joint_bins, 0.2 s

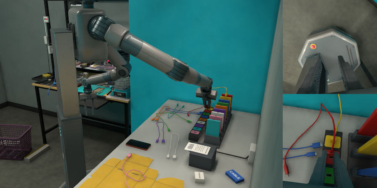R joints 57 36 -82 63 82 -35 -18, 777 -248 902, 42 36 -83, 64 -77 -1, 16. L joints 40 -11 143 112 152 81 124, 86 328 736, -4 -23 -97, 99 -16 0, 40. Torso joints 939. Base. Camera -315 -1580 1605, 38 86 -35, 91 -41 0

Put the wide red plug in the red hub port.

128 128 128 127 129 128 126 0 128 128 128 128 128 128 128 80 128 128 128 128
